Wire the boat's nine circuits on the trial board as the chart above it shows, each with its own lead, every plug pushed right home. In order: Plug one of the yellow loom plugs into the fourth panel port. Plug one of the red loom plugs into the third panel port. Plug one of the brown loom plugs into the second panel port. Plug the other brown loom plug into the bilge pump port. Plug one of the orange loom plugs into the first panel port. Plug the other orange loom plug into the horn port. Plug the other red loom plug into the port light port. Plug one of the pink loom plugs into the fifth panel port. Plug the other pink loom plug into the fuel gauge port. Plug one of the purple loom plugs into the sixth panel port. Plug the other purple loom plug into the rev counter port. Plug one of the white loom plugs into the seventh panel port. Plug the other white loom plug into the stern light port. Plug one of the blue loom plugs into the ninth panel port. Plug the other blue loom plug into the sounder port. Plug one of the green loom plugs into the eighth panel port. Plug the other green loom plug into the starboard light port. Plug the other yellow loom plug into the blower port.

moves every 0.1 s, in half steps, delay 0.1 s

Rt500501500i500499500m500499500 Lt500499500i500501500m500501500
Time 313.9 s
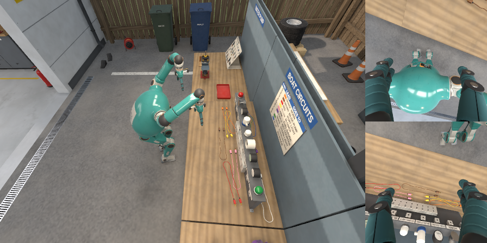C551 R516749460500600500478500598126t500425646i512574647m488574647e455728437 L482740546500600501521500402126t500575645i512426647m488426647e464718610

R500490500t500509500i500491500m500491500e495490511 L500498500t500491500i500509500m500509500
R500476500t500512500i500488500m500488500e492478527 Lt500488500i500512500m500512500
R500476500t500511500i500489500m500489500e491478529 Lt500489500i500511500m500511500
Rt500508499i500490499m500490499 Lt500492500i500511500m500511500
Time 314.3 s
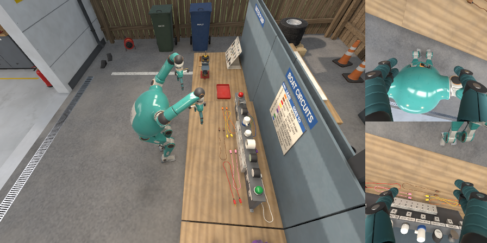C551 R516746460500600500478500598108t500436646i512562647m488562647e454725441 L482740546500600501521501402109t500564646i512438647m488438647e464718610

Rt500506500i500489500m500489500 Lt500493500i500511500m500511500
Rt500506500i500489500m500489500 Lt500494500i500511500m500511500
Rt500506500i500488500m500488500 Lt500494500i500511500m500511500
Rt500507500i500489500m500489500 Lt500494500i500511500m500511500
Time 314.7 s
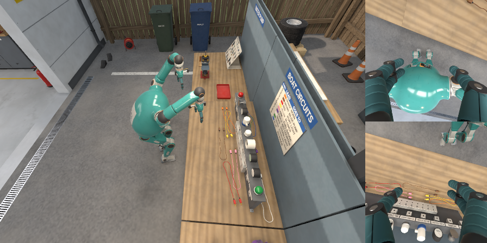C551 R516745460500600500478500598088t500444646i512549647m488549647e454725442 L482740546500600501521501402088t500556646i512450647m488450647e464718610

R497492501t500508500i500489500m500489500e495490502 L497492501t500493500i500511500m500511500e499492502
R496478498t500508500i500488500m500488500e492476503 L496478500t500492500i500511500m500511500e495478502
R496460498501500498500t500509500i500488500m500488500e492460503 L496462498499500497500t500491500i500512500m500512500e489462500
R496448500t500509500i500488500m500488500e493452506 L496450498t500491500i500512500m500512500e489454495
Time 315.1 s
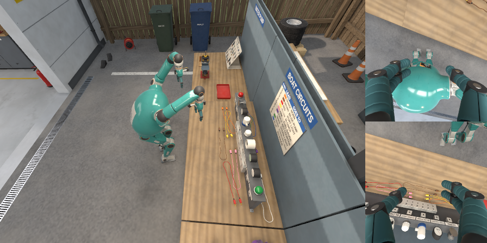C551 R516741459501600500478500598065t500454646i512535647m488535647e453720442 L481735546501600501521500402066t500547646i512464647m488464647e463713610

R496440500501500498500t500509500i500488500m500488500e494446508 L496440498t500491500i500512500m500512500e484448491
R496448498t500511500i500494500m500494500e493448506 L496446498501500498500t500490500i500507500m500507500e487452494
R496452498t500512500i500494500m500494500e492448503 L496452498t500489500i500506500m500506500e486452496
R498456499t500512500e491450500 L498458499t500488500i500505500m500505500e490456498
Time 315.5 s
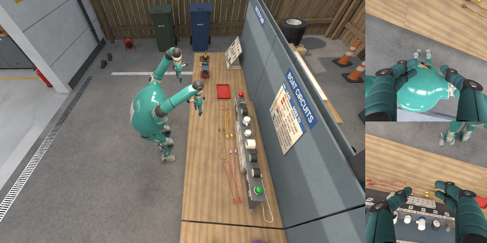C551 R515729459502600501478500598042t500466646i512525647m488525647e451708444 L480723546502600501521500402043t500535646i512474647m488474647e460702608

R498456499499500497500t500502500i500498500m500498500e491450500 L498458499i500501500m500501500e490456498
R498458499t500508498i500492498m500492498e490450502 L497458501t500492498i500508498m500508498e487458499
R500460500t500516495i500486496m500486496e494452504 L500460500t500484495i500514496m500514496e486458498
R502462501t500505500i500501500m500501500e497454503 L502462501t500496499i500503499m500503499e486460496
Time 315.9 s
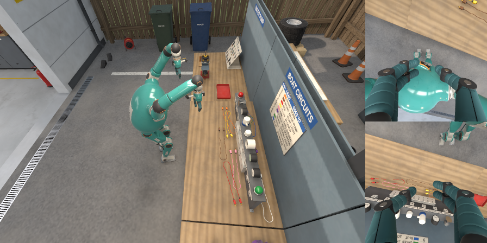C551 R514719459503600500478501598023t500477644i512517645m488517645e449697444 L480713546502600501521500402022t500522644i512483645m488483645e457693607

R504472500501500503500i500505501m500505501e502458501 L506472501t500501501i500495501m500495501e487466499
R509486500e504464502 L512484503499500502500e488474501
R513504501499500502500t500498501e508484501 L514500504498500504500
R508508501499500502500
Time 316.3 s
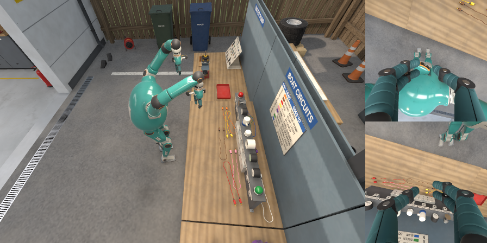C551 R516716459501600500478500598027t500477646i512521646m488521646e450690445 L482710546501600500521500402027t500523645i512479646m488479646e455687607

hold
R498492499 L496494498
hold
hold
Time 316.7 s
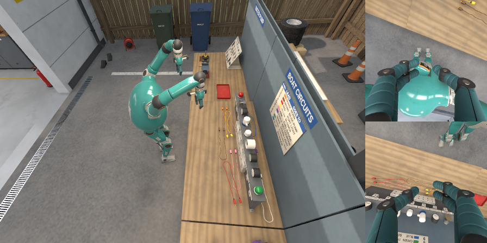C551 R516716459500600500478500598028t500477646i512522646m488522646e451691445 L482710547501600500521500402028t500523645i512478646m488478646e456688608

R499500502
R502502505503498499500
R503502508506496496500
R506504511510494493500e492500494
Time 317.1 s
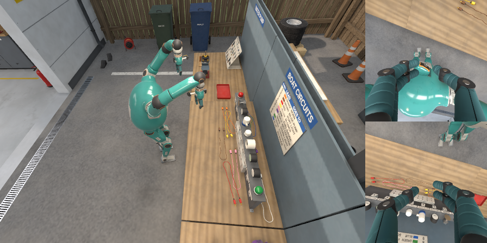C551 R517717461501600502477498597028t500477646i512522646m488522646e450691444 L482710547501600500521500402028t500523645i512478646m488478646e455688608

R508506517512494492500e489498495
R509506524515492491500e488500492
R512506527518490488500e488502488
R515508531522488486500e486504487
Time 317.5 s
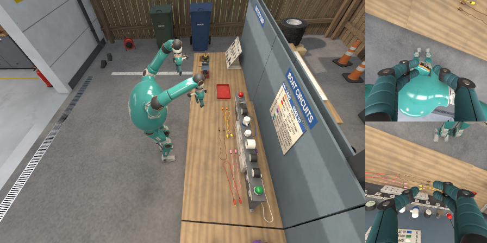C551 R519718466507599513470490595028t500477646i512522646m488522646e448691443 L482710547501600500521500402028t500523645i512478646m488478646e455688608

R514508537524488485500e483504484
R514506541527488484500e482506481
R515500546530488481500e480506480
R515500550533490480500e480510480
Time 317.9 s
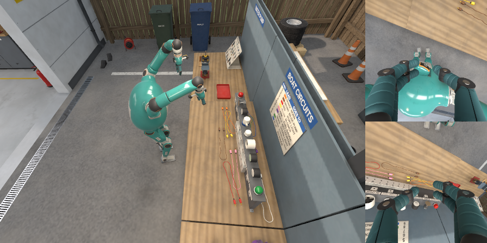C551 R523719475517593533460476588028t500477646i512522646m488522646e445692439 L482710547501600500521500402028t500523645i512478646m488478646e455688608

R516496553538492479500e479510478
R515490555540494478500e480512476
R516482553543496477500e478512475
R517480551545500478500e481516474
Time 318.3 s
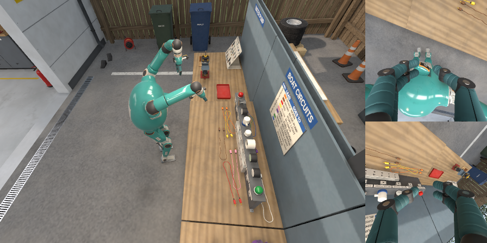C551 R526717487528575559451458576028t500477646i512522646m488522646e441694434 L482710547501600500521500402028t500523645i512478646m488478646e455688608

R518474548547504477500e479518473
R520474539548508480500e480520471
R521472531549514483500e482522472
R525470522550520485500e482522472
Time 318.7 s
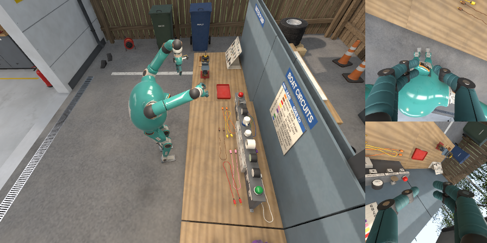C551 R531710496542545579447441561028t500477646i512522646m488522646e436698429 L482710547501600500521500402028t500523645i512478646m488478646e455688608

R528480510549524489500e485526474
R529484500547530492500e484526471
R531500490544534500500e488528473
R530514481539538506500e490528474
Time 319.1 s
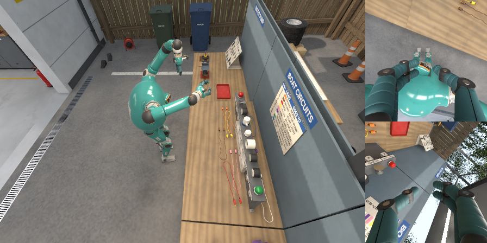C551 R538706496560514578456424548028t500477646i512522646m488522646e433704423 L482710547501600500521500402028t500523645i512478646m488478646e455688608

R531534474536540514500e496532474
R532522473537540516500e504538471
R535494476543536517500
R535462485549532517500e542554469
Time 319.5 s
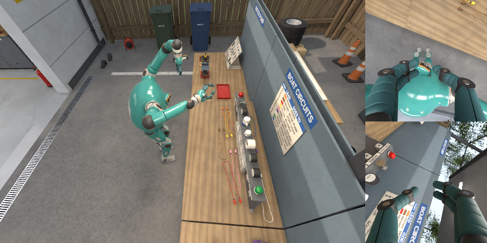C551 R546709490580502561477408532028t500477646i512522646m488522646e435712417 L482710547501600500521500402028t500523645i512478646m488478646e455688608

R529458498549524522500e556558472
R518478508541518531500e561554481
R509502510524516535500e554542491
R497526501504516535500e537526497
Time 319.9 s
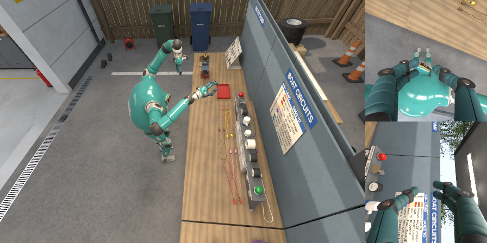C551 R550705490588504548501400506028t500477646i512522646m488522646e447723413 L482710547501600500521500402028t500523645i512478646m488478646e455688608

R487552494494516539500
R475566493490514546500
R465578495488512552500
R453576497484506550500
